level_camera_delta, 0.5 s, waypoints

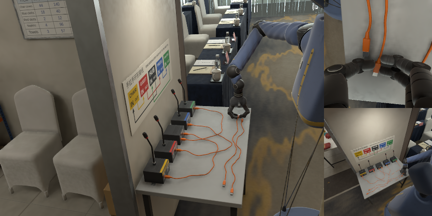R 436 1080 1887, 2 100 7, -98 0 22, 10, tips 0 -18 159, 15 15 160, -15 14 161. Base. Camera 1085, -5 45 89, 99 10 0

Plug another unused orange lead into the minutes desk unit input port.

R500500500500500500490t500517490i500485492m500485492 B500500500
